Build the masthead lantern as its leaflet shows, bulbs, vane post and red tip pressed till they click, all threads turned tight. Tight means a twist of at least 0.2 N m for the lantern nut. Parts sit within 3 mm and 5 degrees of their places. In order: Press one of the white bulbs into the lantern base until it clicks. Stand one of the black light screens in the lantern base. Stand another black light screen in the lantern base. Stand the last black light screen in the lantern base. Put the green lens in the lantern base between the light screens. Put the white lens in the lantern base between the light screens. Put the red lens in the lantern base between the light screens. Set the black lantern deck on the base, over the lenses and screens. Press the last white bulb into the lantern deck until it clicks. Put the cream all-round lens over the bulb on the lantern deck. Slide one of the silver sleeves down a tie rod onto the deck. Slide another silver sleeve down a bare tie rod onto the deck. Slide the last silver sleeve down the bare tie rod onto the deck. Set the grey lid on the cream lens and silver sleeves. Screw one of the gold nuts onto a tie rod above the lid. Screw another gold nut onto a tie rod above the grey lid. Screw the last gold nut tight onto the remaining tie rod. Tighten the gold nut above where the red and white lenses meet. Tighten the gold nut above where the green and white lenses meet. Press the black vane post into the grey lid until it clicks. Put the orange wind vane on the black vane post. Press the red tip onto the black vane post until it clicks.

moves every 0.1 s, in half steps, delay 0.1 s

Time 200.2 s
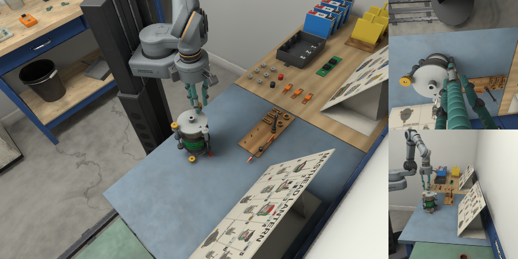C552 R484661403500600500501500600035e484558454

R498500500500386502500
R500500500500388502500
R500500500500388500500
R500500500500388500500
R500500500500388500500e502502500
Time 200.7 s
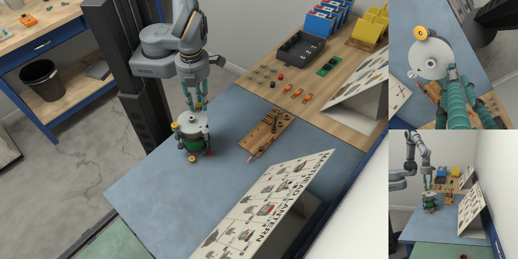C552 R484661403499600499413500549035e483557454

R500500500500388500500
R500500502500386502500
R500500498500386502500
R500500498500386500500
R500500500500388500500
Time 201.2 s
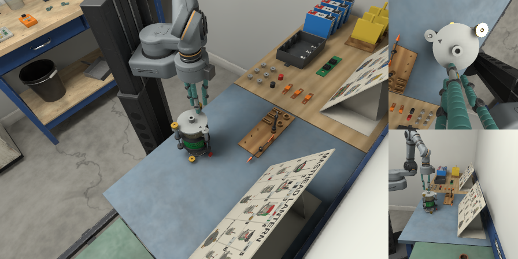C552 R484661403500600499414499448035e483557454

R500500500500388502500
R500500500500388502500
R500500500500388500500
R498500500500386500500
R500500500500386502500
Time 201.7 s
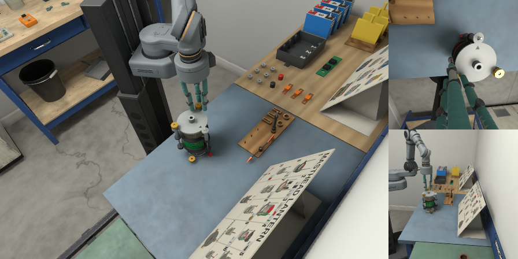C552 R484661403500600500503500400035e482556453

R500500500500388502500
R500500500500388500500
R500500500500404500485
R500500500500482500500
R500500502500566500500
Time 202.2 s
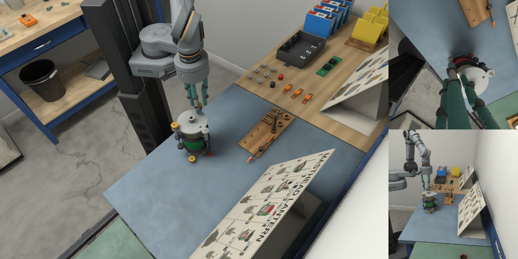C552 R484661403500600500587500450035e480556453

R500500502500606500500
R500500500500612500500
R500500500500614498500
R500500500500614498496
R500500500500612498500
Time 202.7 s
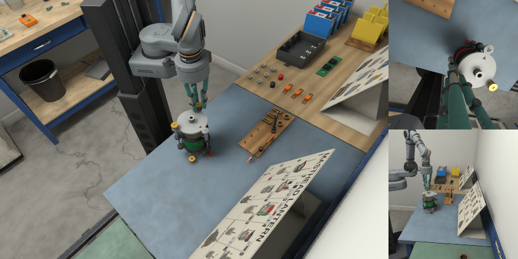C552 R484661403500600499520500402024e481556453

R500500500500612498500
R500500500500612498500
R500500500500612498500
R500500500500614498500
R500500500500614498500
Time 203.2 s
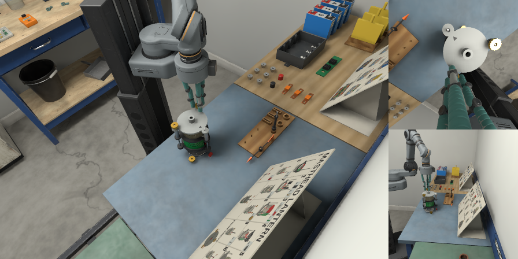C552 R484661403500600500424499435024e483557453

R500500500500612498500
R500500500500612498500
R500500500500612498500
R500500500500614500500
R500500500500614500500
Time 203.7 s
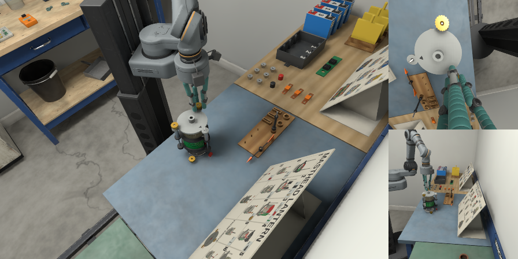C552 R484661403500600500406500534024e483557454

R500500500500612498500
R500500500500612498500
R500500500500612500500
R500500500500614500500
R500500500500614500500
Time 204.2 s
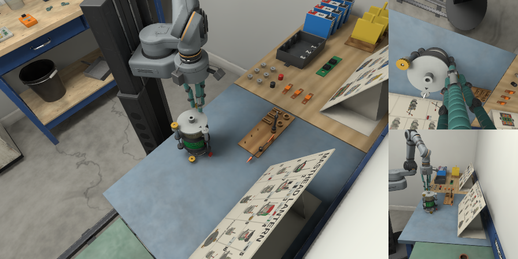C552 R484661403500600500484500599024e484558454

R500500500500612498500
R500500500500612498500
R500500500500614500500
R500500500500612500500
R500500500500612500500
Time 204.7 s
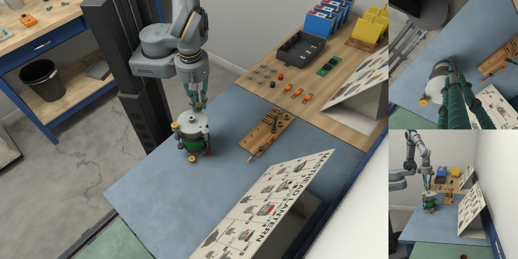C552 R484661403500600500579500561024e484559454

R500500500500604498500
R500500500500566498500
R500500500500524500500
hold
hold
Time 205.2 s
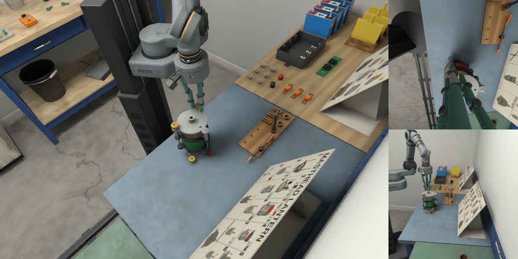C552 R484661403500600500600500495024e484559454

R500500500500452500511
R500500500500406500500
R500500500500388502500
R500500500500386502500
R500500500500388500500
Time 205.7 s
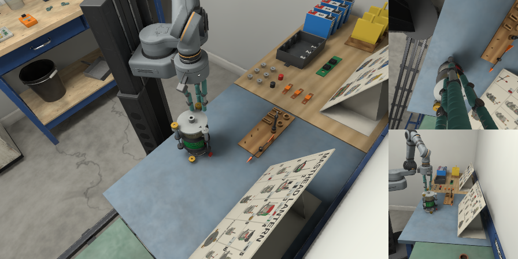C552 R484661403500600500588500548035e484559454

R500500500500388500500
R500500500500388500500
R500500500500388500500
R500500500500388500500
R498500500498388500500
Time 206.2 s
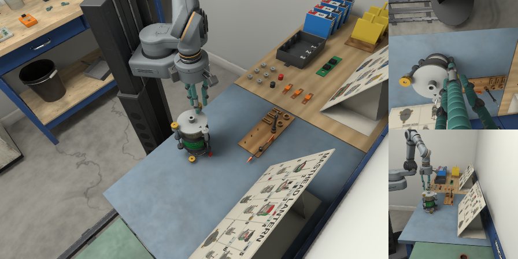C552 R484661403500600500501500600035e484558454

R500500500498388500500e502504504
R500500500500388502500
R500500502500386502500
R500500500500388502500
R500500498500388500500
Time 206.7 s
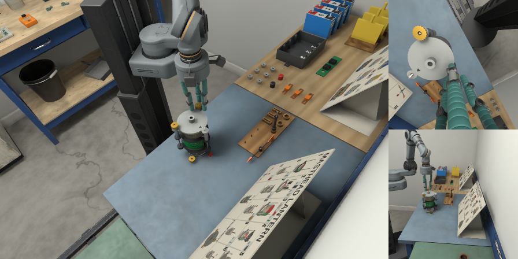C552 R484661403500600499413500550035e484558454

R500500500500388500500
R500500502500388500500
R500500500500388502500
R500500500500388502500
R500500500500388502500
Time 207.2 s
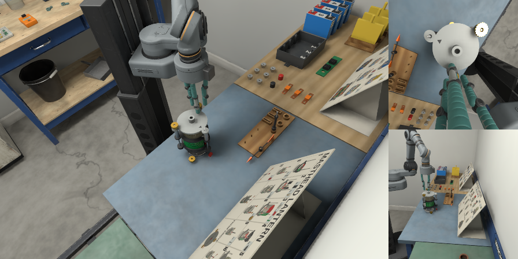C552 R484661403500600499414500449035e483557454

R500500500500388500500
R500500500500388500500
R500500498500388502500
R500500500500388502500
R500500500500388502500
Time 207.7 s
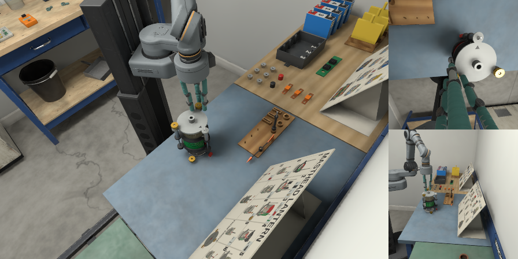C552 R484661403500600499502499400035e482557453

R500500500500386500500
R500500500502386500500
R500500500500404500485
R500500500500482500500
R500500502500564500500
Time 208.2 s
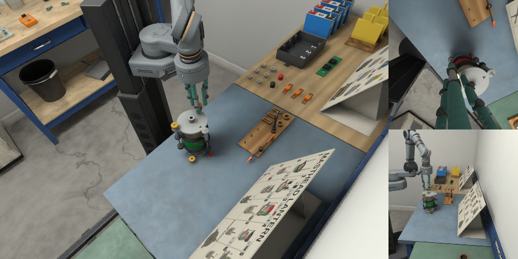C552 R484661403500600500586500449035e480556452

R500500502500604500500
R500500500500612500500
R500500500500614498500
R500500500500612498500
R500500500500610498500
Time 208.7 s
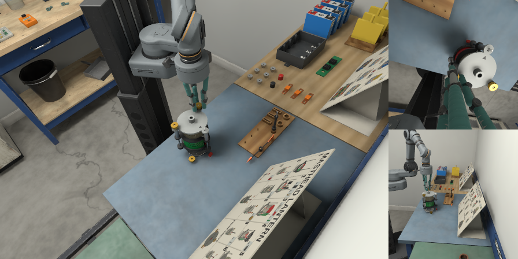C552 R484661403500600500519500402024e481556453

R500500500500610498500
R500500500500612498500
R500500500500612498500
R500500500500612498500
R500500500500612498500
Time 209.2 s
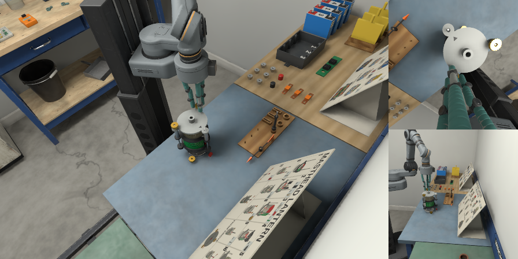C552 R484661403500600499425499434024e483557454

R500500500500610498500
R500500500500610498500
R500500500500610498500
R500500500502612500500
R500500500500612500500
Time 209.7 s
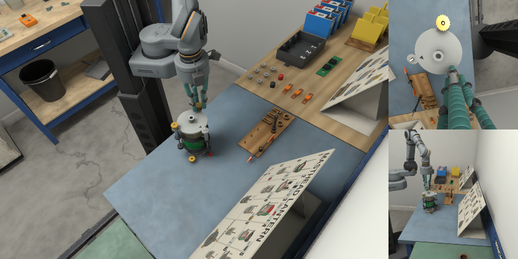C552 R484661403500600499405500533024e483557454

R500500500500610498500
R500500500500612498500
R500500500500610500500
R500498500500610500500
R500498500500612500500
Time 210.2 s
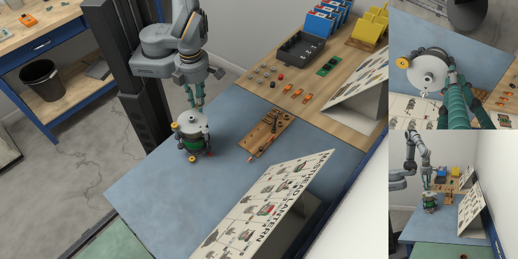C552 R484661403500600500481500598024e484558454

R500498500500612500500
R500498500500612498500
R500498500500610498500
R500498500500610500500
R500498500500612500500
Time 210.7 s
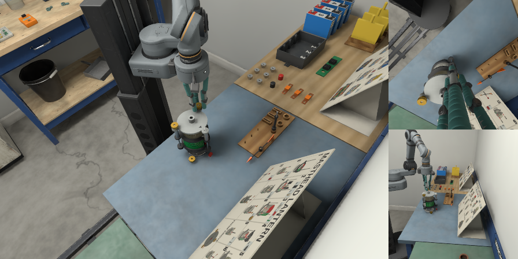C552 R484661403500600500576500566024e484559454

R500498500500606500500
R500498500500566500500
hold
hold
hold
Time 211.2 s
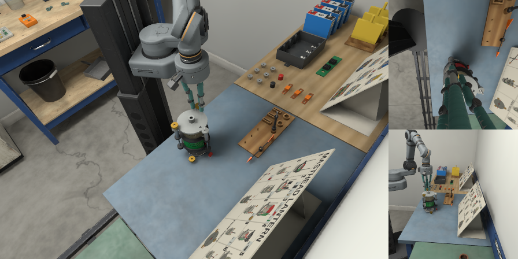C552 R484661403499600500600501501023e484559454

hold
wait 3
R500496500500500500511
hold
hold
hold
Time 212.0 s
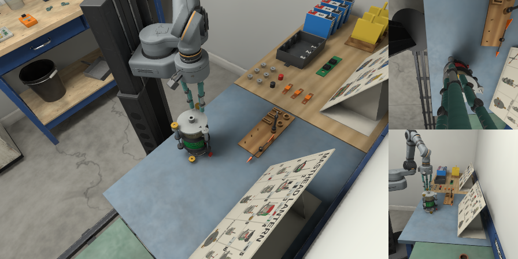C552 R484661403499600500600501501034e484559454

R498492500
R498474500500500498500
R498458488504494496500
R493450466512482492500
R488460438518474489465
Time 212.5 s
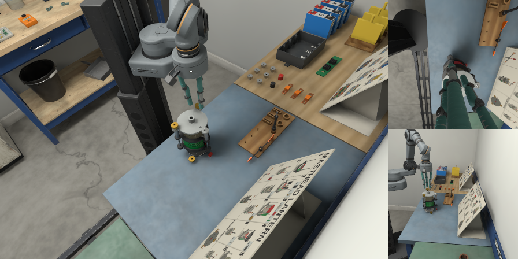C552 R483654401501600502600499504035e484558455

R482484413522472487500
R481506405520472485500
R481516403519472481500
R483530409519470481500
R484550420517472478500
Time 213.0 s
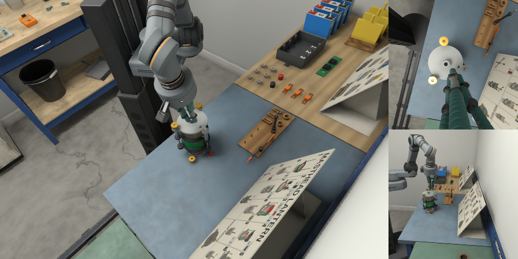C552 R478652378512597522594482528006e476566423

R488572436515472478500
R491588458515472476500
R497598478513474476500
R498602490513476474500
R502598498511476474500
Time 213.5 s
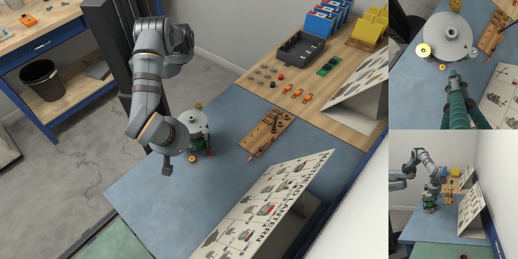C552 R476673366523588541578458546002e465586392

R502594502511478476500
R500576502509482482500
R500552502504488486500
R500528502
hold
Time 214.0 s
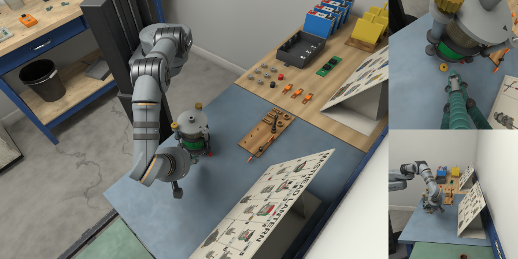C552 R476693366530579553561441553002e459606379

R502502500500500500500
hold
hold
R504512508
R510524516500498502500
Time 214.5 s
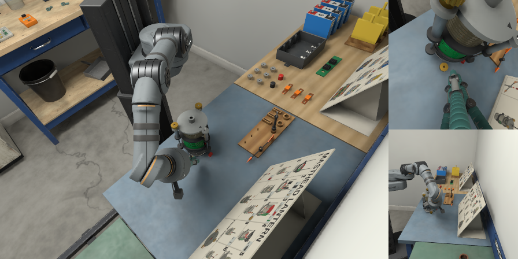C552 R476694366531579553561441553002e459607378

R513530520
R511530520
R504522516
R500514510e506510508
R492506506
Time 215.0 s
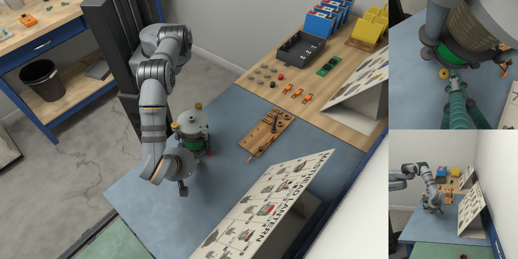C552 R478701371530579553561441553002e461609380

R486502506
R476500505
R470500507502500500500
R466500507
R466500509
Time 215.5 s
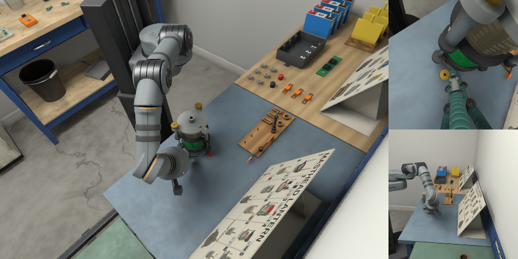C552 R473701373530579554561441553002e459609381

R466500509
R466500509
R466500509
R464500507
R466500507
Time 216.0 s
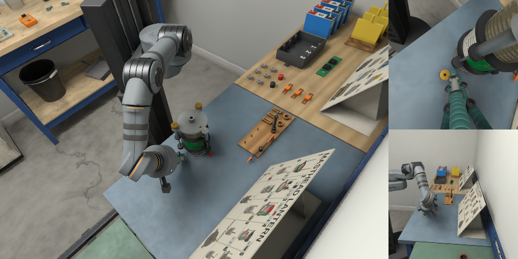C552 R464701375530579554561441553002e453608381

R466500509
R466500509
R466500509
R468500507
R474500507
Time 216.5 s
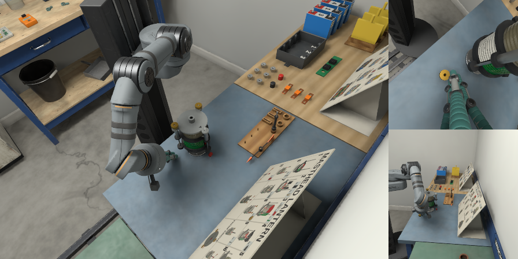C552 R454701378530579554561441553002e447607382

R480500505
R486500504
R492500502
hold
hold
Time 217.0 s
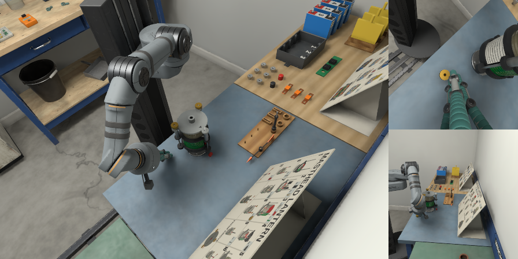C552 R450701379530579554561441553002e444606383

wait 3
R502502500
hold
hold
R506486498
R510470496498498500500
R506468498490484492500
R502476500482468483500
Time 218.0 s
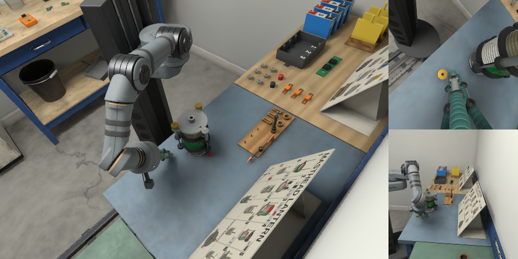C552 R451698378529579553561442554002e445604383

R498484500475452477500
R498490498469440473500
R498490498467434471500
R496490500467432473500
R494492500467430475500
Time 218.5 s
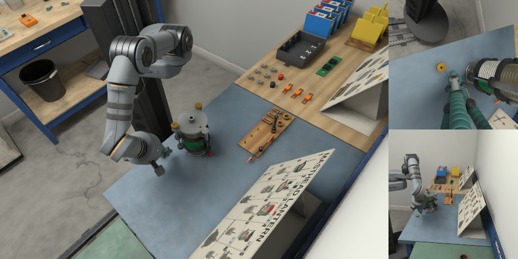C552 R451694378524586545515451586002e448594389

R494492502469428477535
R494494504471428479500
R492496504471428481500
R490500504472426483500
R492502504474424487500
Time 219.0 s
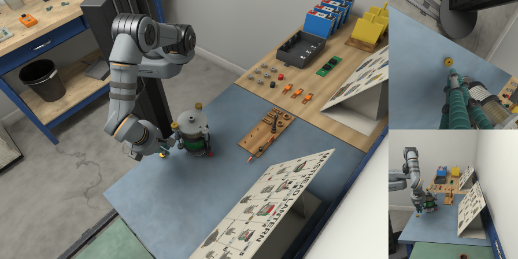C552 R450692379517593531448482583013e452584397

R492504504474424489500
R492504506476424491500
R490504506476422493500
R492504504478422493500
R492504504480422497500
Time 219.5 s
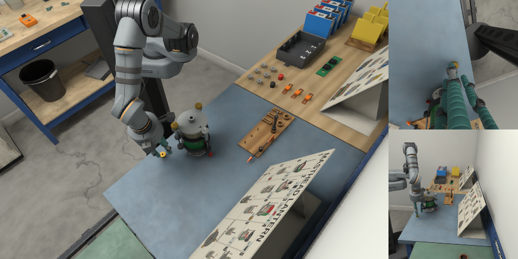C552 R447693380509598517404504529037e455578405

R492506504482422499500
R494506504482424501500
R496508502484428504500
R496506500490444504500
R498504500494464504500
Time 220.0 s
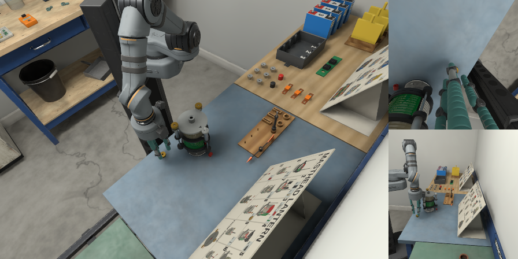C552 R446695381502600503409503458037e457574411

R498502500496484502500
hold
hold
R500500500502500500500
hold
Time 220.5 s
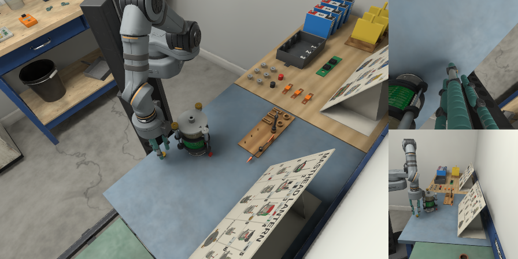C552 R445695381500600500418500443037e458573412

hold
R500514500
R500526500498500500500
R500530500
R500526500
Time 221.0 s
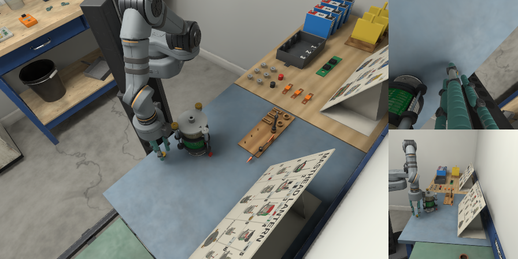C552 R445698381500600500418500443037e457575410

R500516500
hold
hold
R500498500500500502481
R500500500
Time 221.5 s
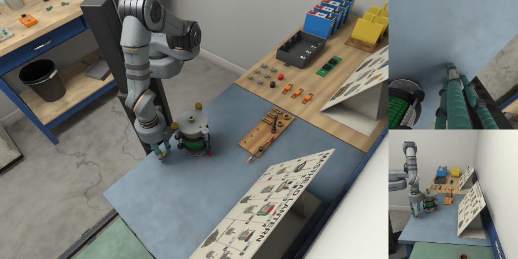C552 R445702381500600500418500443037e456577409

R500500500500500500500
hold
hold
hold
hold
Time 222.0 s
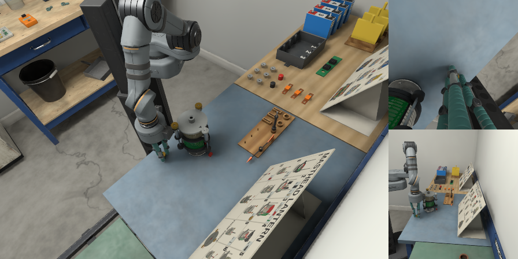C552 R445702381500600500418500443023e457577409

hold
R500476500500488500500
R500448500500474500500
R500420500500458500500
R500400500502442500500
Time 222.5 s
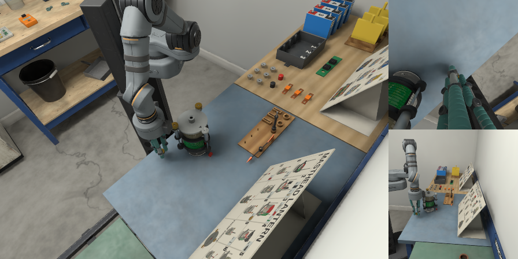C552 R445694381500600500426499432023e458574412

R502390500502434500500
R502390498502432500500
R506392498502432500500
R516394498502432498500
R538404497502432498500
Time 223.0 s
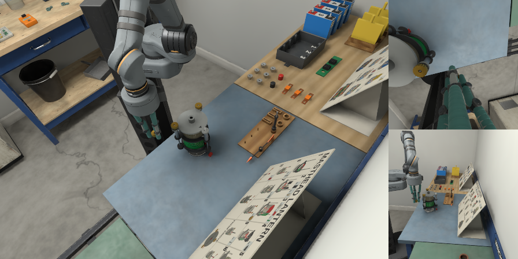C552 R446665381499600500479500402023e463561427

R562418496502432500500
R588444495500432500500
R604470493500434500500
R610492491502434498500
R610504491502432498500
